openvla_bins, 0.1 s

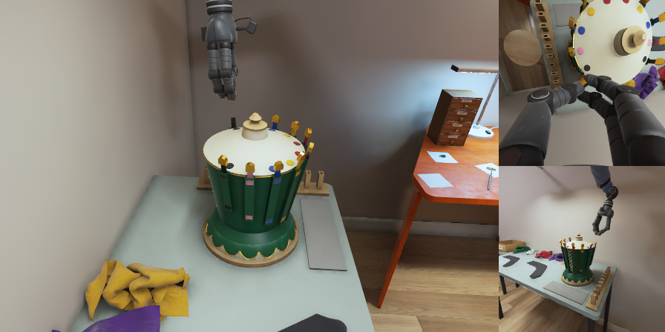R -54 -189 832, 8 94 32, -23 33 -92, 0, tips 0 -6 175, 15 13 178, -15 1 174. Base. Camera 619, 3 -85 -52

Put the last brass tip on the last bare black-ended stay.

126 132 131 128 128 128 0 128 128 128 128 128 128 128 128 128 128 128 128
